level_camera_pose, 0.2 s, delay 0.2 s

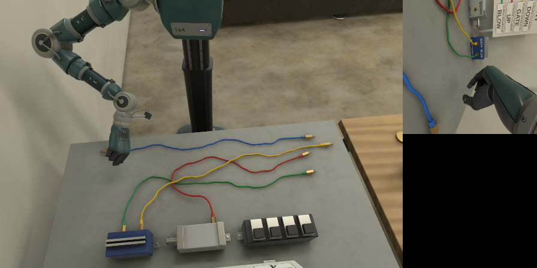R -362 834 422, -61 73 -30, 42 -2 -91, 9, tips 16 30 124, 15 64 126, 6 43 74, -10 40 66, -21 39 60. Base. Camera 910, -3 85 53, 100 4 0
R409709355439573470542498409009t500500500i500500500m500500500r500500500l500500500 B500500500

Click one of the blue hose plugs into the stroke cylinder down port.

R404711364433573490514499401009l501500499
